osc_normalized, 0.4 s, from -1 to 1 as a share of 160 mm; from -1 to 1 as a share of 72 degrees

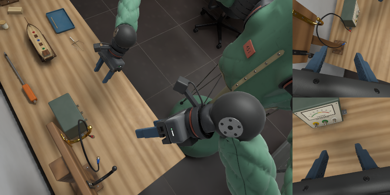R 752 -137 161, 54 21 -82, 37 -93 0, 59. L 665 212 437, 58 -26 -77, -81 -30 -50, 60. Camera 764 327 897, -22 -39 -90, -96 26 12

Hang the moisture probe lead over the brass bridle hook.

[0.003, 0.002, -0.002, 0.000, 0.000, 0.000, -0.07, -0.033, -0.001, 0.005, 0.004, 0.002, 0.001, -0.09]
